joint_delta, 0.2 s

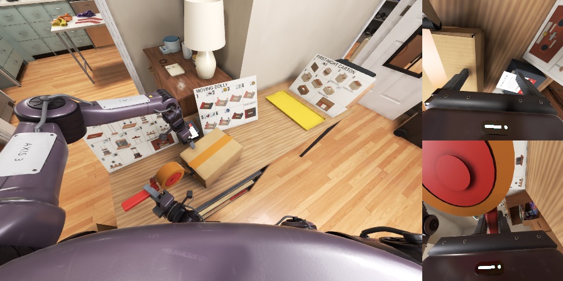R joints 12 10 -93 88 36 6 -60, 294 253 185, 55 83 6, -16 17 -97, 22. L joints 86 28 -110 74 -59 4 91, 571 136 136, 9 -14 -99, 73 68 -3, 110. Torso joints 799. Base. Head 0 54. Camera 125 2 750, 59 0 -81, 0 -100 0

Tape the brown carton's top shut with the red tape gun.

R502498500483499508497478 L496497495502506482505499 B500500500 E499500
